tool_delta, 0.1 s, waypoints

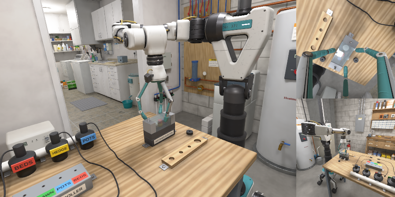R 17 269 605, -2 100 0, -65 -1 76, 78, tips 0 -46 199, 39 23 199, -39 23 199. Base. Camera 365, -2 30 95, 100 7 0

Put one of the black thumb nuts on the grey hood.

R493494477500501500489t500507500i493496500m507496500 B500500500
